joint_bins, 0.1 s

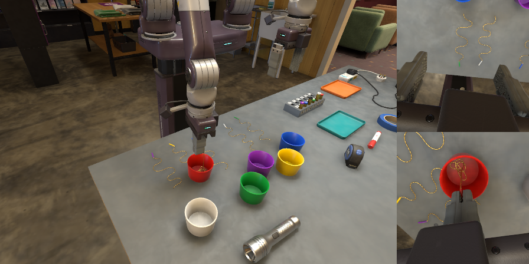R joints 11 41 32 79 0 28 -90, 479 -270 110, 0 0 -100, 98 -19 0, 3. L joints -18 24 16 96 0 44 18, 448 64 275, 0 0 -100, 0 -100 0, 94. Torso joints 821. Camera 866 -534 524, -66 45 -60, 53 84 4

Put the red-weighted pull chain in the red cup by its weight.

128 132 128 125 128 127 129 10 128 128 128 128 128 128 128 255 128
